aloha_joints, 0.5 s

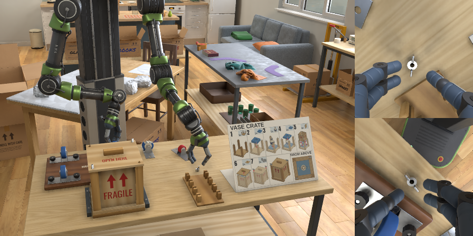R joints -66 -25 105 -31 -105 -53, 198 -92 57, 0 0 -100, -46 89 0, 27, tips 0 -22 145, 12 21 147, -12 21 146. L joints -11 17 61 -31 -50 -128, 611 157 56, 0 0 -100, 90 44 0, 35, tips 0 26 146, 12 -26 147, -12 -26 146. Torso joints 830. Base. Camera 1796 -828 952, -74 54 -40, 58 82 2
[-0.200, 0.302, 1.071, -0.539, -0.864, -2.238, 0.28, 0.000, 0.026, 0.146, 0.012, -0.026, 0.147, -0.012, -0.026, 0.146, -1.156, -0.430, 1.834, -0.547, -1.841, -0.924, 0.21, 0.000, -0.022, 0.145, 0.012, 0.021, 0.147, -0.012, 0.021, 0.146, 0.830, 0.000, 0.000, 0.000]

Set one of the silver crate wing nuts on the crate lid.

[-0.201, 0.303, 1.071, -0.540, -0.865, -2.237, 0.28, 0.000, 0.027, 0.146, 0.012, -0.026, 0.147, -0.012, -0.026, 0.146, -1.163, -0.407, 1.719, -0.543, -1.765, -0.885, 0.21, 0.000, -0.023, 0.145, 0.012, 0.022, 0.147, -0.012, 0.021, 0.146, 0.830, 0.000, 0.000, 0.000]
